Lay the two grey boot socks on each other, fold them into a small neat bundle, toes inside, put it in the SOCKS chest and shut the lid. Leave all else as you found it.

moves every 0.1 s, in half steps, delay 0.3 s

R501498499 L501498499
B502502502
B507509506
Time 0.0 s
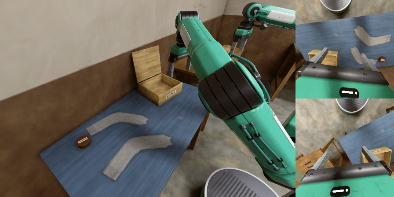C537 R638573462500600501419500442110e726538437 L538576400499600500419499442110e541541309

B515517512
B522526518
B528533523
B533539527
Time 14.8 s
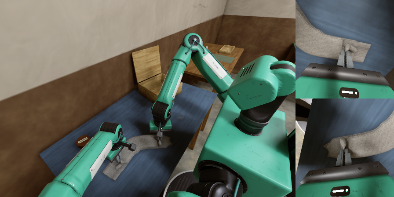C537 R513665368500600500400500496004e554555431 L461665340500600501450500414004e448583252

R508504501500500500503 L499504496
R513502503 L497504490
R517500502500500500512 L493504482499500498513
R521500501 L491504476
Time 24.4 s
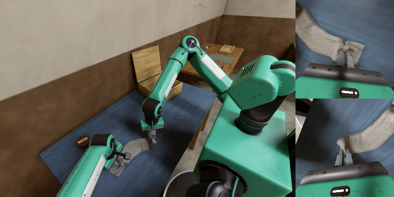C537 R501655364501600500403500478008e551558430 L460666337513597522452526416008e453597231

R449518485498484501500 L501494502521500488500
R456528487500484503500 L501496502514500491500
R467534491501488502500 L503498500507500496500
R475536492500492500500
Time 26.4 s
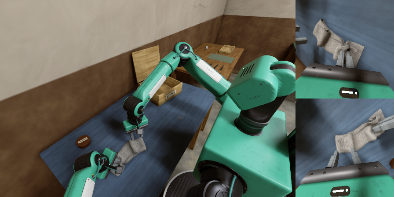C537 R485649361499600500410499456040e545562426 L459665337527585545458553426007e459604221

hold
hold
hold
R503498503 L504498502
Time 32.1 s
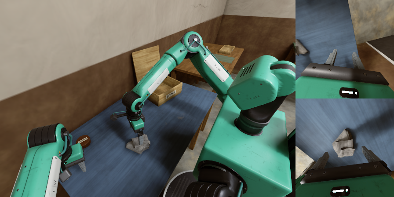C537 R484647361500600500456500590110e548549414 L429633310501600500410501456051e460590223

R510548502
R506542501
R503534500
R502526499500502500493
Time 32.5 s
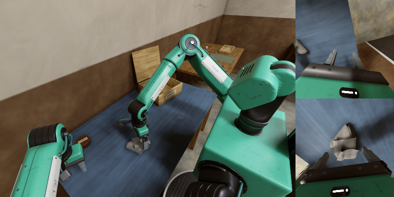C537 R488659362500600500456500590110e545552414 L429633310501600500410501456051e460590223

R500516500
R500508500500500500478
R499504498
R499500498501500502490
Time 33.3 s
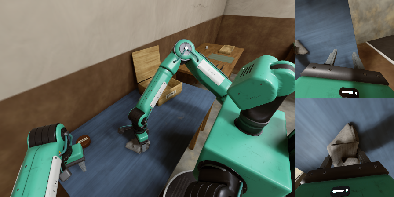C537 R487668361500600500457500590072e541555412 L429634311501600500410501456051e460590223

R499498498500500500490
R502498499500500500490
R503498500500500500490
R503498500500500500490
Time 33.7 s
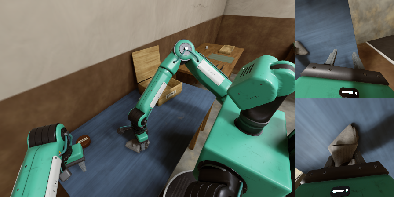C537 R487668361500600500456500590052e541556412 L429633311501600500410501456051e460590223

R500498500498500501490
hold
R503500500500500500497
hold
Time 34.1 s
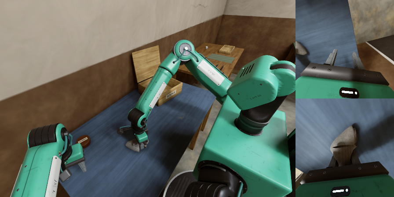C537 R487668361500600500456500590034e541556412 L429634310501600500410501456051e460590223

R503498500
R503490500
R504474502
R505456503e518478503
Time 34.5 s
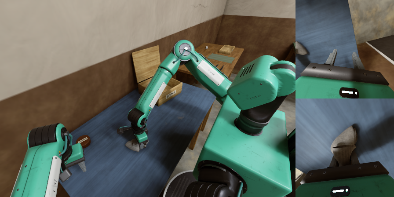C537 R487668361500600500456500590032e541556412 L429634310501600500410501456051e460590223

R507440505
R508430509
R510424518
R510420525
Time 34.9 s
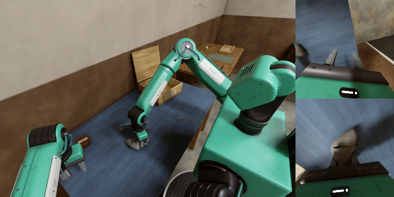C537 R487661361500600500456500590031e545551413 L429633311501600500410501456051e460590223

R513418531
R513424531
R510436528e535480518
R508454519
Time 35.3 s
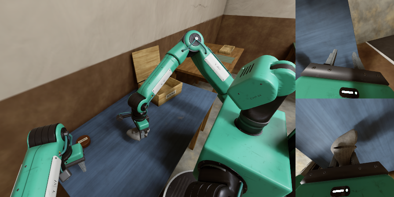C537 R489644366500600500456500590031e555545419 L429634311501600500410501456051e460590223

R505480509
R503496503
hold
hold
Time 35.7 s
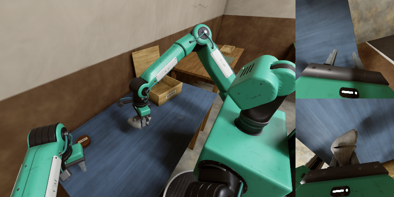C537 R490632371500600500457500590031e561542422 L429633310501600500410501456051e460590223

hold
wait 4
R510490531500496503500
R518482563500494503500
R524480589500494500500
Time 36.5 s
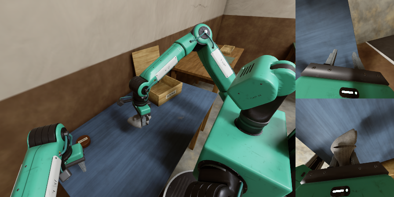C537 R490632371500600500457500590031e561542422 L429634311501600500410501456051e460590223

R529480604499492498496e554510562
R531484612500492500500
R533490618500492500500
R533496621500492500500
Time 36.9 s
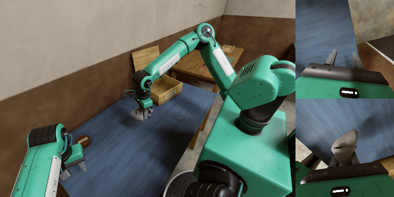C537 R494629386500600500453500588031e572543434 L429633311501600500410501456051e460590223

R533498621502492499500e560526554
R531498619502492499500e558524545
R531498619501492502500e557530547
R533498621501492502500e554550556
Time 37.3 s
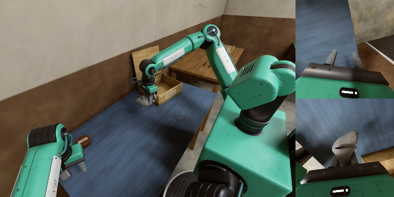C537 R501627413499600499447500585028e587548448 L429633311501600500410501456051e460590223

R533500621500492500500e550558554
R531500622502492499500
R533498621502492499500
R532498617500492500500e535548533
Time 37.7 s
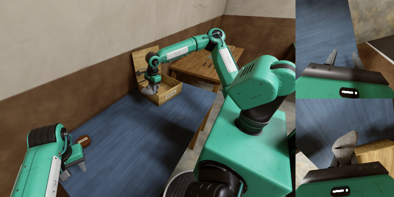C537 R507627439499600500442500581028e600558460 L429633310501600500410501456051e460590223

R530504615501492502500e528552531
R530516608503494500500e519542523
R524530592502496499500e511532517
R516548567e503530513
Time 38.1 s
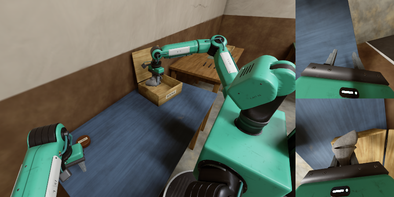C537 R514627466499600499437500578028e609568467 L429633310501600500410501456051e460590223

R511564545501498502500e500532513
R510574528e500538516
R511576517e502550519
R515570511e503546516
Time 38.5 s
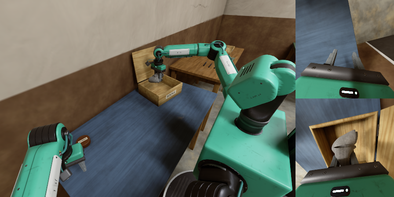C537 R519636484500600500435500576028e612576470 L429634311501600500410501456051e460590223

R519560513
R522550518
R527544520
R527536520
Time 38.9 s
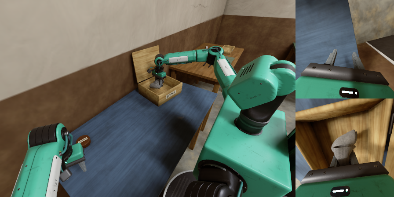C537 R521652489499600500434500575028e614585474 L429633311501600500410501456051e460590223

R521528516
R515520511
R508512506500500500518
hold
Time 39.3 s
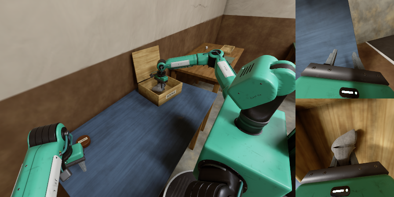C537 R527663494499600500434499575028e617589475 L429633311501600500410501456051e460590223

R503496500500500500528
R503492500
R502490499500500500527
R502478499
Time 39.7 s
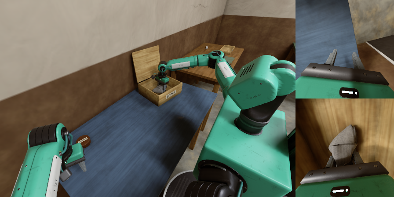C537 R528664495499600500434500575056e618590475 L429633311501600500410501456051e460590223

R502464499500500500520
R502450499
R502440499e498476494
R502442499
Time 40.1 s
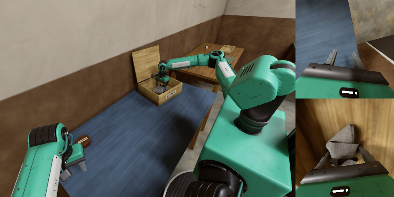C537 R528661495499600500434500575103e619589475 L429633311501600500410501456051e460590223

R502454499500500500466
R502474499
R502492499500500500460
R502514499500500500471
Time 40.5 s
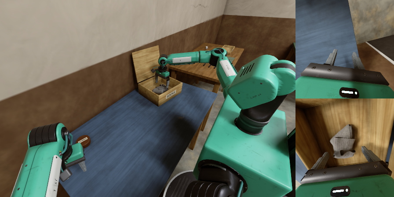C537 R528649495499600500434500575109e619584474 L429633311501600500410501456051e460590223

R502532499500500500477
R502542499
R503546500
R503542500
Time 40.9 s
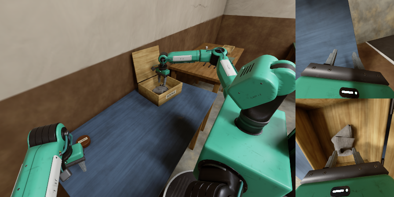C537 R528650494499600500434500575039e619585474 L429633311501600500410501456051e460590223

R502534499
R502516499
hold
R503500500
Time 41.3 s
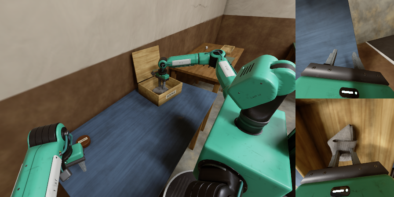C537 R528659495499600500434500575035e618589475 L429633311501600500410501456051e460590223

hold
hold
R502478499e495486497
R502454499
R500430497
